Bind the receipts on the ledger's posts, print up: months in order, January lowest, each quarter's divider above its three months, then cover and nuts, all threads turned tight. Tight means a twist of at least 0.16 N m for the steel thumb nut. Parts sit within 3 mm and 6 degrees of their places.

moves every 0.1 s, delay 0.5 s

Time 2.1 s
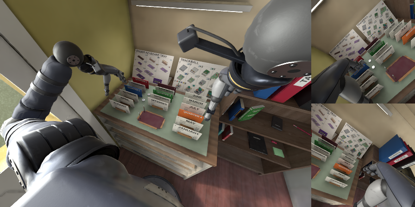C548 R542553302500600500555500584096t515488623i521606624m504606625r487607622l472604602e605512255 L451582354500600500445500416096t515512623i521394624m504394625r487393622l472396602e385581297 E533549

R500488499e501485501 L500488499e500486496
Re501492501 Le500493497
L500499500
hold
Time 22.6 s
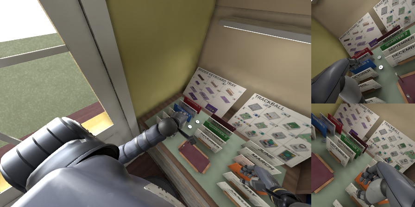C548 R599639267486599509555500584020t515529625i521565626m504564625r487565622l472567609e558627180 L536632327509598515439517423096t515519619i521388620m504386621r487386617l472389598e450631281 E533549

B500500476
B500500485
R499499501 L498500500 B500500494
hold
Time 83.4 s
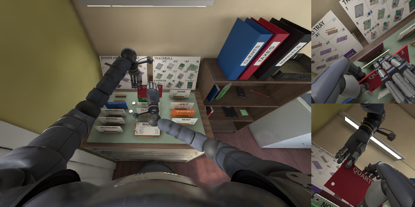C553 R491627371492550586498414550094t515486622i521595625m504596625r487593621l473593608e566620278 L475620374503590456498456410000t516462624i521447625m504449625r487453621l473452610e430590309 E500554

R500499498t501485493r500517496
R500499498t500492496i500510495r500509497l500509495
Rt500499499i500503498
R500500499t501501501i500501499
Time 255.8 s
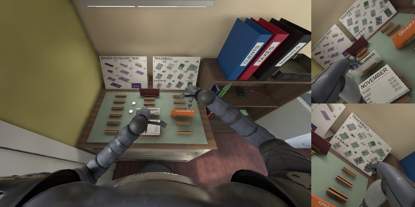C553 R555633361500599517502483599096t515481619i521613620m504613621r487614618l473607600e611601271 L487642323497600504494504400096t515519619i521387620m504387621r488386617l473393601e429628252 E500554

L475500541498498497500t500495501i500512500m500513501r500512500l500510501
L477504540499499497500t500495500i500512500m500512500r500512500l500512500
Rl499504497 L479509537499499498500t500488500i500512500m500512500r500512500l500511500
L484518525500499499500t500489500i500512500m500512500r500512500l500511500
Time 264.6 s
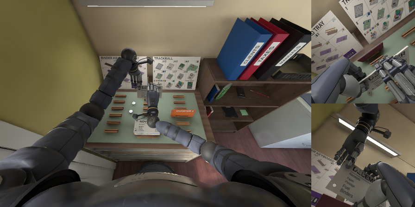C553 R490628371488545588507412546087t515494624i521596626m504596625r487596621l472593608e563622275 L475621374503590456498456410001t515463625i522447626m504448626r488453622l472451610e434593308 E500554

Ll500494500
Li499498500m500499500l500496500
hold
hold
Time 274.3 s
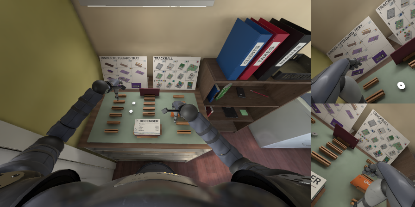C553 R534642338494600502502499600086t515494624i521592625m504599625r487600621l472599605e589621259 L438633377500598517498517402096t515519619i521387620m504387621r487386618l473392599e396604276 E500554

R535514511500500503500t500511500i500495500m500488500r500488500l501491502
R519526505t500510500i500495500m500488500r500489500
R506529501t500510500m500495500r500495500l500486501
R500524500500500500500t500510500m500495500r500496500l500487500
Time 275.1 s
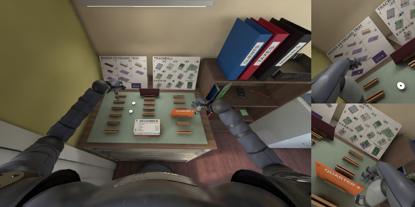C553 R567650348483599500502500600033t515519625i521566625m504567625r487567621l473586609e610609251 L438633377500598517498517402096t515519619i521387620m504387621r487386618l473392599e396604276 E500554

Rt501510498i500497499m500498499
Rt500499500i500501500m500501500
Rt500499501m500501500
R499499499
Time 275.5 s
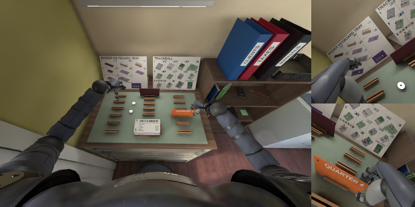C553 R567655348483599500502500600023t515525624i521562625m504564625r487565621l473569609e609611250 L438633377500598517498517402096t515519619i521387620m504387621r487386618l473392599e396604276 E500554

hold
hold
hold
Rt500505500i500496500m500496500r500495500l500495500
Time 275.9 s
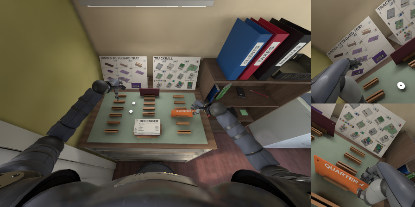C553 R567655348483599500502500600017t515531623i521562625m504564625r487565621l472567609e609611250 L438633377500598517498517402096t515519619i521387620m504387621r487386618l473392599e396604276 E500554

hold
Rt500505500i500496500m500496500r500495500l500495500
Rt500504500i500496500m500495500r500495500l500495500
Rt500504500i500496500r500495500l500495500
Rt500504500i500496500m500495500r500495500l500495500
Rt500504500i500495500m500495500r500495500l500495500
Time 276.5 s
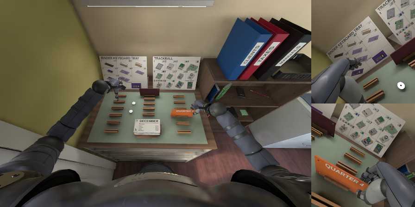C553 R567655348483599500502500600018t515530624i521563625m504564625r487564621l472566609e609611250 L438633377500598517498517402096t515519619i521387620m504387621r487386618l473392599e396604276 E500554

Rt500504500i500495500m500495500r500495500l500496500
Rt499500500m500501500
Rt500506498i500498499m500499499r500497500l500497500
Rt501512495i500496497m500498498
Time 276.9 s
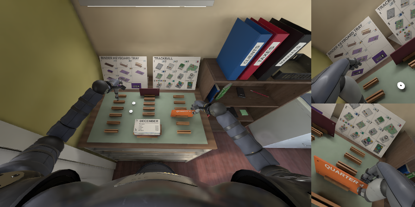C553 R567655348483599500502500600006t515536624i521558625m504557625r487557622l472559609e609611250 L438633377500598517498517402096t515519619i521387620m504387621r487386618l473392599e396604276 E500554

Rt502517494i500494497m500496498
R500496501t501514495
R500489501i499492497
R500478502m501495498
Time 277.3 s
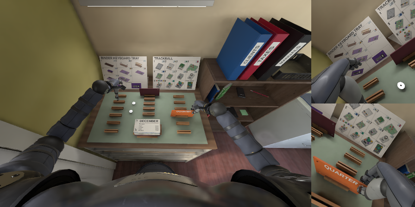C553 R567655348483599500502500600001t515537625i521554626m504554626r487551622l472553609e609611250 L438633377500598517498517402096t515519619i521387620m504387621r487386618l473392599e396604276 E500554

R500465504
R500455506 L504499498502500500500
R500451507 L512498496504500500500
R496456513498500500500 L524497492508500500500
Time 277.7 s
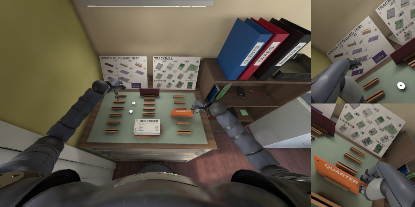C553 R567654348483599500502500600000t516541624i521555625m504555625r487549622l472551609e609611250 L438633377500598517498517402096t515519619i521387620m504387621r487386618l473392599e396604276 E500554

R489465526495500500500 L538495488514500500500
R481476535492500501500 L547494485517500500500
R472486538489500501500 L549494484518500500500
R463492534487500500500 L549494484519500500500
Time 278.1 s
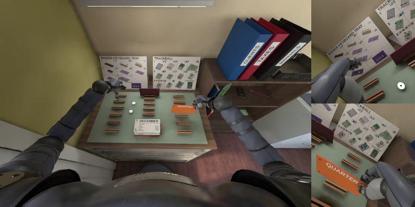C553 R567640349483599500502500600000t516541624i521555625m504555625r487549622l472551609e611608254 L438633377500598518498518402096t515519619i521387620m504387621r487386618l473392599e396605276 E500554

R456495526487500500500 L549494484519500500500e535524479
R453497518486500500500 L550493483519500499500e537521479
R452499512486500500500 L550494483519500500500e540519478
R452499509486500500500 L550495484519500500500e539515481
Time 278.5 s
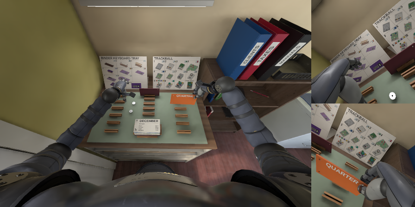C553 R562625360483598493502507600000t516541624i521555625m504555625r487549622l472551609e607604273 L453630373500593536498536407096t515519619i521387620m504387621r487386618l473392599e403613271 E500554

R453500507487500500500 L550495485519500500500e530509492
R460501505489500500500e470481522 L547498491518500500500e526504501
R473501503492500500500e485481516 L541503502516500500500e527501509
R487500502e494488509 L530507511511501500500e522499513
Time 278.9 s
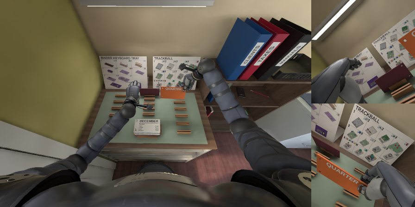C553 R544622371482594473502528596000t516541624i521555625m504555625r487549622l472551609e589599295 L475627366501579561499561421096t515519619i521387620m504387621r487386618l473392599e419624261 E500554

R496500500499500500500 L515509515505501500500
L504507512
L499503506
R499500500 L498501501500500500500
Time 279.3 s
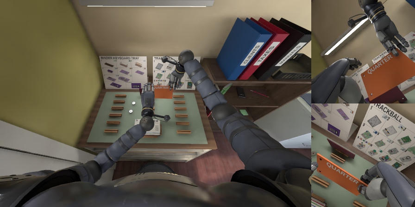C553 R524622373482587454501547588000t516541624i521555625m504555625r487549622l472551609e572592307 L497624361501559581500581441096t515519619i521387620m504387621r487386618l473392599e434628257 E500554

hold
hold
L501499500
hold
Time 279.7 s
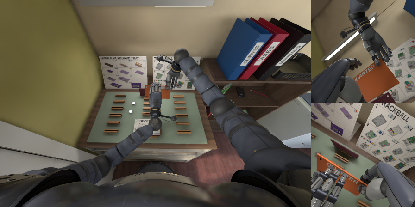C553 R520622373482585451502550586000t516541624i521555625m504555625r487549622l472551609e570588310 L505627366501550586499586450096t515519619i521387620m504387621r488386618l473392599e440627262 E500554

R500500500
hold
hold
L500500500
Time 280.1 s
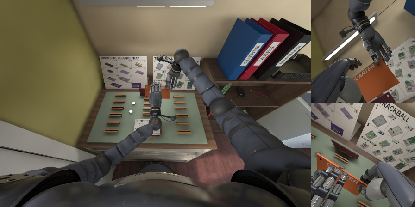C553 R521622374483585451502550587000t516541624i521555625m504555625r487549622l472551609e570588310 L505628367501550587499587450096t515519619i521387620m504387621r488386618l473392599e440627262 E500554

hold
L500500501t500496502i500503502m500503502r500505503l499507504
L499502507498504498500t500488505i500511505m500511504r500513504l499513507
L498503512496507496500i500511505m500511504r500513503
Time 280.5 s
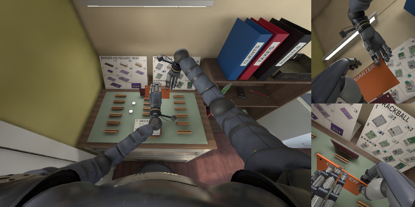C553 R521622374482585451502550587000t516541624i521555625m504555625r487549622l472551609e570588310 L505627367502550586499586450096t515519619i521387620m504387621r488386618l473392599e440627262 E500554

L497503511496506497500t500491503i500511503m500510502r500511501l500505502
Rt501511496i500491497 L498502507497504498500t500495501i500509501m500511500
Lt500496500m500505500r500505500
Lt500497500i500505500m500505500r500505500l499497499
Lt500495501i500501500m500499500r500506500l499498500
L500500500r500501500
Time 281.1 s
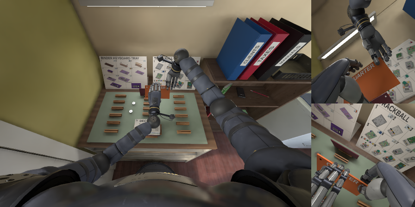C553 R521622374482585451502550587000t516541624i521555625m504555625r487549622l472551609e570588310 L505628369507553585499585447096t515510623i521396624m504396625r488397622l473406607e438627264 E500554

Lm500499500
R500500500
Rt501509497i499494498m500497499
Rt500503499i500498499m500499499 Lt500497501i500501501
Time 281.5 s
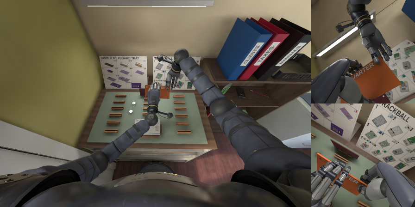C553 R521622374482585451502550587000t516540624i521555625m505554625r487549622l472551609e570588310 L505629371511555583499584445086t515506624i521404625m504404625r488404621l473408608e437626265 E500554

Rt500499500i500501500m500501500r500501500l500501500e504497501
R500500500t500498500i500502500m500502500r500503500l500503500
Rt500497500i500503500m500503500r500504500l500504500
Rt500496500i500504500m500504500r500505500l500505500
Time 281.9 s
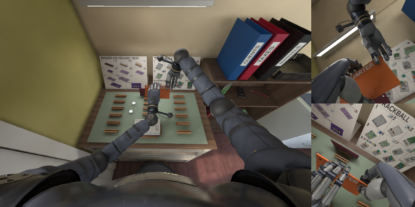C553 R521622374482585451502550587000t516540624i521555625m505554625r487549622l472551609e570588310 L505629371511555583498584445086t515505624i521404625m504404625r488404621l473407608e437626265 E500554

Rt500492500i500507500m500508500r500510500l500513500
hold
Rt499495500r500509500l501507500
Rl501503500
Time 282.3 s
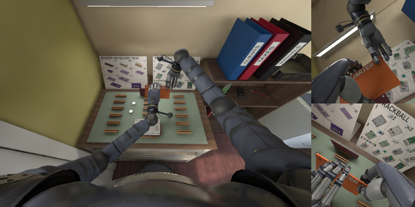C553 R521622374482585451502550587003t516538624i521556626m504556625r487550622l472552609e571588310 L505629371511555583498584445087t515505624i521403626m504404625r488404621l473407608e437626265 E500554

Rl500501500
R500499500
R500498501e504495502
R502492504
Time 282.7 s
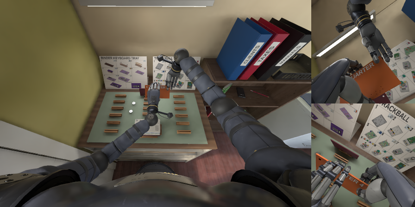C553 R521622374482585451502550587016t516532624i521563626m504563625r487560621l472564609e571588310 L505629371511555583499584445087t515505624i521403626m504404625r488404621l473407608e437626265 E500554

R505486507501501500500
R513486505505500499500 L499501497497500500500
R522490501511500497500 L497502492494500500500
R528501492515500496500 L494504485490499501500
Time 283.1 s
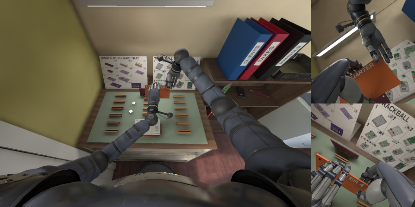C553 R521622374482585451502550587020t515530624i521564626m504565625r487565621l472567609e571588310 L505629371511555583499584445087t515505624i521403626m504404625r488404621l473407608e437626265 E500554

R529512484517499496500 L491506480487499502500
R529517481518499496500 L490507478484499502500
R528517481518499495500e536523462 L489508478483499502500
R527517482517499495500 L489508478483499502500
